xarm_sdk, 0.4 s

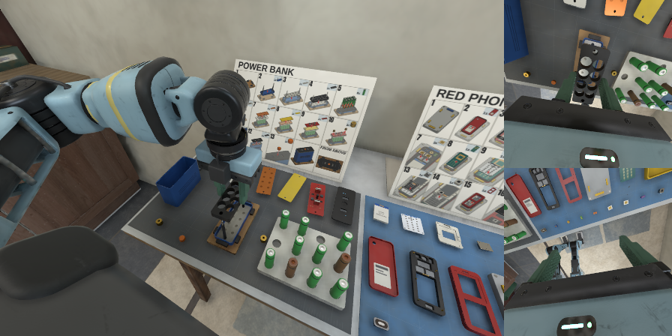R 371 -313 229, 0 0 -100, 0 -100 0, 110. L 436 210 118, 0 1 -100, 7 -100 -1, 43. Base. Head 28 43. Camera 205 39 458, 64 34 -68, 47 -88 0
right.set_servo_cartesian([371.2, -312.6, 228.6, -179.9, 0.1, -0.1])
right.set_gripper_position(850)
left.set_servo_cartesian([436.0, 210.2, 117.8, -179.6, -0.1, 4.0])
left.set_gripper_position(333)
base.move(0.0, 0.0, 0.0)
head.move(28.1, 43.1)

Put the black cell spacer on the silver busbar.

right.set_servo_cartesian([371.3, -312.3, 228.4, -179.9, 0.1, -0.1])
left.set_servo_cartesian([434.8, 210.2, 98.7, -179.6, 0.0, 4.0])
left.set_gripper_position(264)
base.move(0.0, -0.2, 0.0)
